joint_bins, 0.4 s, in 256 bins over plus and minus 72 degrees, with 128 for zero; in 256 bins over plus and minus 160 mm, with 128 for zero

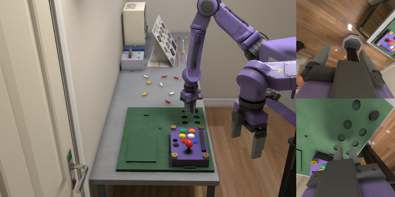R joints 143 29 -27 129 -33 -7 72, 300 -417 86, 0 1 -100, -97 -26 0, 23. L joints 162 42 30 112 -18 -93 65, 440 242 390, 0 0 -100, 0 -100 0, 94. Torso joints 828. Base. Camera 939 897 982, -27 -83 -49, -95 32 -2

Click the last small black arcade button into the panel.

143 153 101 118 110 124 120 63 128 128 128 128 128 128 128 255 129 128 128 128
